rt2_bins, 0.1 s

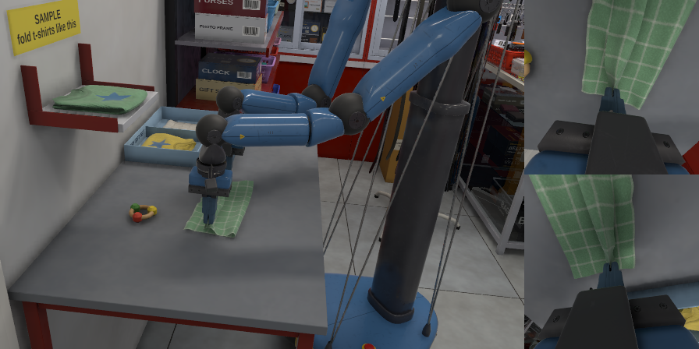R 508 -135 854, 1 -1 -100, 86 -50 1, 2. L 634 79 854, 1 -1 -100, -86 50 -2, 2. Base. Camera 963 995 1443, -41 -80 -43, -90 42 7

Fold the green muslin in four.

0 128 129 134 126 125 128 255 127 128 134 127 126 128 255 128 128 128
